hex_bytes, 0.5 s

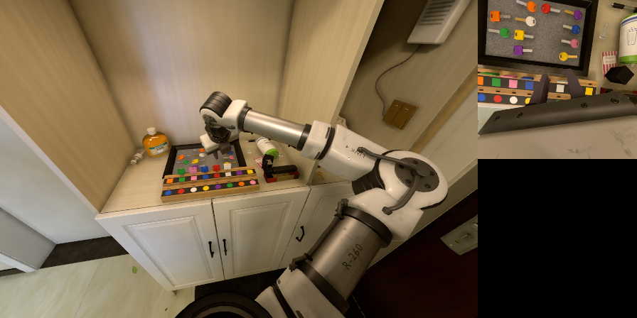R -63 339 470, -6 89 46, 87 -18 46, 34. Base. Head -12 38. Camera 457, 0 61 79, 100 0 0

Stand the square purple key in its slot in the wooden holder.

8F96F38DB8245C73F8B10800800800800800
